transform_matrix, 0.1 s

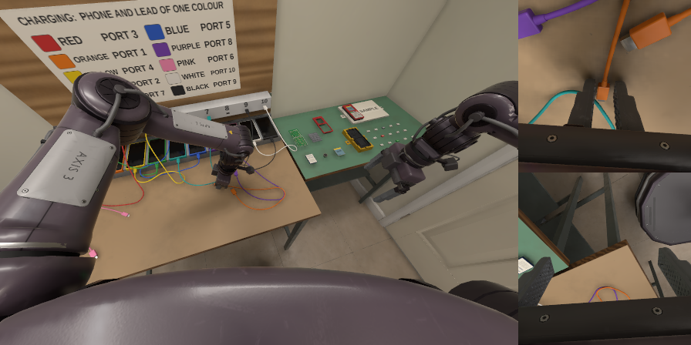R 410 -359 177, 3 25 -97, -99 12 0, 110. L 501 165 16, 2 39 -92, -100 6 0, 19. Base. Head 0 55. Camera 128 -2 637, 57 0 -82, 0 -100 0
right matrix: -0.118 -0.993 0.030 0.410 -0.962 0.121 0.247 -0.359 -0.248 0.000 -0.969 0.177; gripper: 0.110
left matrix: -0.057 -0.998 0.023 0.501 -0.919 0.062 0.389 0.165 -0.390 0.001 -0.921 0.016; gripper: 0.019
base: 0.000 0.000 0.000
head: -0.002 0.961

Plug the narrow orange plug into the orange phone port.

right matrix: -0.118 -0.993 0.029 0.410 -0.962 0.121 0.246 -0.359 -0.248 0.001 -0.969 0.177
left matrix: -0.058 -0.998 0.023 0.502 -0.918 0.062 0.391 0.172 -0.392 0.001 -0.920 0.015
